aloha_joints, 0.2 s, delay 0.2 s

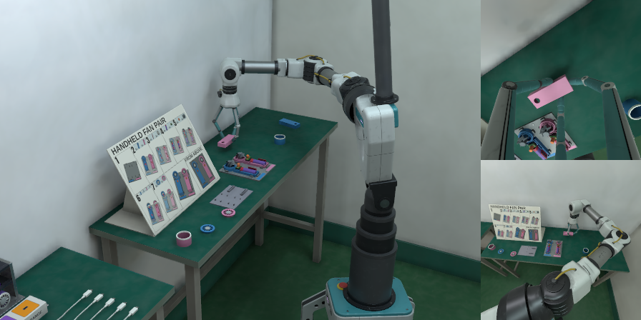R joints 76 80 -65 83 -95 92 2, 514 -533 45, 0 0 -100, -100 0 0, 39, tips 0 -26 199, 22 13 199, -22 13 199. Torso joints 243. Base. Camera 551 1823 1097, -3 -90 -44, -100 3 0
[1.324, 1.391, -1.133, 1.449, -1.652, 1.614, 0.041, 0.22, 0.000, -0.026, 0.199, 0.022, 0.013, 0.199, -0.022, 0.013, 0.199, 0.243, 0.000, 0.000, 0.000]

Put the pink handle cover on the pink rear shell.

[1.316, 1.462, -1.098, 1.755, -1.603, 1.658, 0.900, 0.13, 0.000, -0.017, 0.196, 0.009, 0.006, 0.195, -0.008, 0.005, 0.195, 0.243, 0.000, 0.000, 0.000]
